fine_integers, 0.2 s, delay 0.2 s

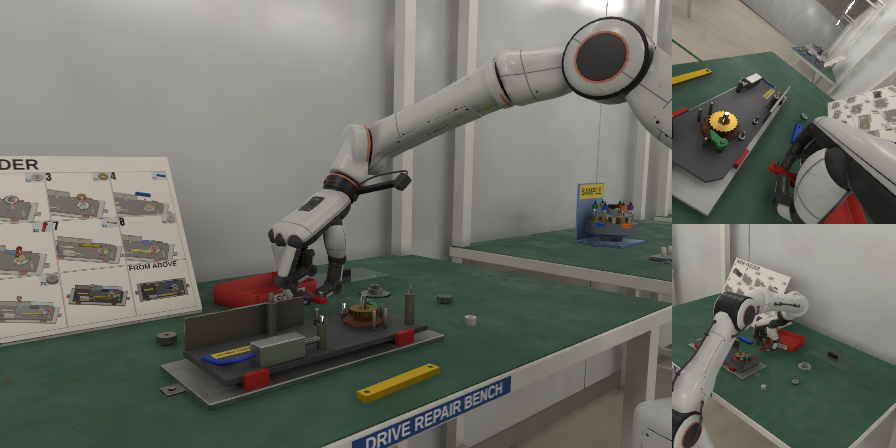R 558 472 23, -1 0 -100, -33 95 0, 0, tips 25 51 153, 26 80 156, 9 64 88, -15 61 79, -31 60 72. Camera -282 726 259, 94 -33 -12, -33 -94 0
55762,47219,2292,5165,-30855,-30,0,2482,5067,15341,2584,7980,15648,904,6398,8837,-1452,6097,7925,-3123,5974,7202

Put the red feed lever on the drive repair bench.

55740,47261,1568,5176,-30953,-116,0,2583,5667,15141,2684,7380,15348,905,6401,8886,-1489,6109,7910,-3060,5966,7201
